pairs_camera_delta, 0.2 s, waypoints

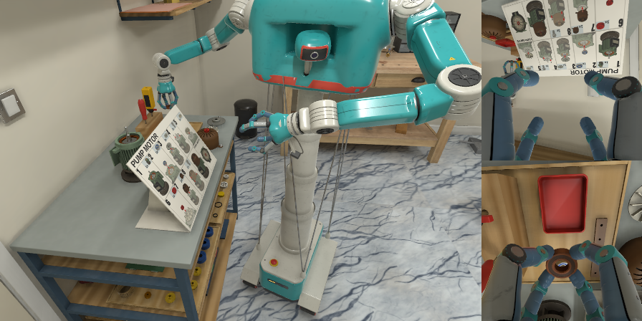R -355 -270 1393, 2 83 56, 60 44 -67, 28, tips 0 -21 122, 21 0 122, 0 21 122, -21 0 122. L 34 -75 814, -79 14 59, -4 96 -28, 70, tips 0 42 123, 42 0 123, 0 -41 123, -42 0 123. Base. Camera 1528, -3 -83 -56

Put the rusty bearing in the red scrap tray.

R: position x=+9 y=+16 z=+45 rotation rx=+0.2 ry=+0.0 rz=+0.0 grip=-14 thumb thumb_x=+0 thumb_y=+16 thumb_z=-8 index index_x=-24 index_y=+0 index_z=-13 middle middle_x=+0 middle_y=-22 middle_z=-12 ring ring_x=+22 ring_y=+0 ring_z=-11 | L: position x=+0 y=+0 z=+0 grip=+1 thumb thumb_x=+0 thumb_y=+1 thumb_z=+0 index index_x=+0 index_y=+0 index_z=+0 middle middle_x=+0 middle_y=-1 middle_z=+0 ring ring_x=+0 ring_y=+0 ring_z=+0 | base forward=+0 left=+0 turn_left=+0.0
